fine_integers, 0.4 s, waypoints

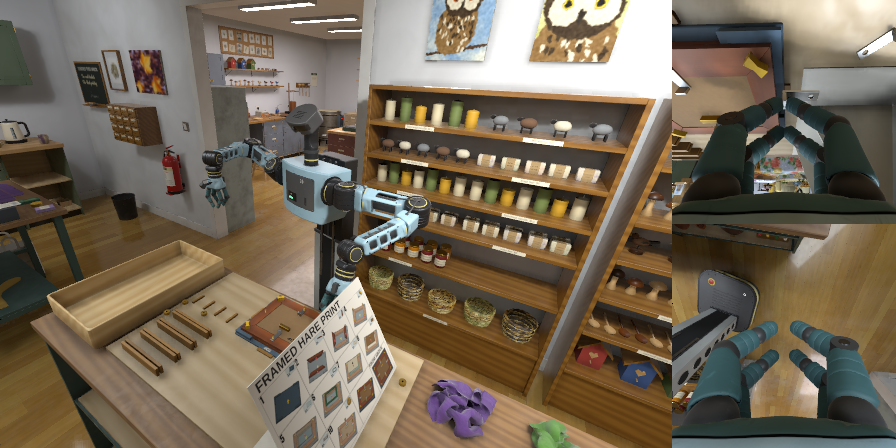R 322 -371 213, 0 0 -100, 38 -92 0, 12, tips 18 -14 131, 19 14 131, -19 14 131, -19 -14 131. L 357 481 97, 39 10 -92, -23 97 0, 0, tips 18 8 130, 19 -8 131, -19 -6 130, -19 7 130. Base. Camera 898 1031 787, -63 -65 -42, -73 69 4
32193,-37114,21338,30803,6112,25,1170,1849,-1377,13107,1857,1413,13131,-1857,1367,13142,-1857,-1389,13083,35669,48103,9724,-3127,27121,717,0,1822,846,13045,1857,-752,13093,-1857,-582,13035,-1857,652,13011,0,0,0

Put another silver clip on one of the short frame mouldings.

32260,-37130,21295,30810,6112,11,1157,1849,-1373,13110,1857,1405,13135,-1857,1358,13146,-1857,-1397,13078,43425,44044,9096,-3578,27025,719,0,1822,264,12866,1857,230,12708,-1857,212,12669,-1857,-109,12743,-4,7,0
